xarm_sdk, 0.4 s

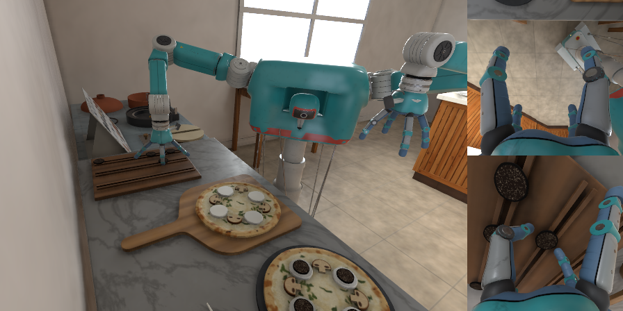R 318 -495 893, 0 0 -100, 89 45 0, 50, tips 0 -32 124, 96 0 109, 0 31 123, -96 0 108. L 435 216 1137, 0 0 -100, 0 -100 0, 126, tips 0 73 123, 73 0 123, 0 -73 123, -73 0 123. Base. Camera 1115 -53 1375, -87 -18 -46, -23 97 6
right.set_servo_cartesian([318.4, -495.1, 893.3, 180.0, 0.1, 116.5])
right.set_gripper_position(335)
right.move_thumb(0.0, -31.9, 123.7)
right.move_index(95.6, 0.0, 109.2)
right.move_middle(0.0, 31.2, 123.3)
right.move_ring(-96.2, 0.0, 108.4)
left.set_servo_cartesian([435.1, 216.4, 1137.3, 180.0, 0.1, 0.0])
left.set_gripper_position(850)
left.move_thumb(0.0, 72.7, 123.1)
left.move_index(72.8, 0.0, 123.1)
left.move_middle(0.0, -72.8, 123.1)
left.move_ring(-72.8, 0.0, 123.1)
base.move(0.0, 0.0, 0.0)

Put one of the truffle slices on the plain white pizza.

right.set_servo_cartesian([319.0, -495.2, 888.9, 179.9, 0.1, 116.5])
right.set_gripper_position(289)
right.move_thumb(0.0, -25.9, 123.7)
right.move_index(96.9, 0.0, 108.4)
right.move_middle(0.0, 26.2, 123.3)
right.move_ring(-96.2, 0.0, 108.3)
left.set_servo_cartesian([434.9, 216.4, 1137.4, 180.0, 0.1, 0.0])
base.move(0.3, 0.0, 0.0)
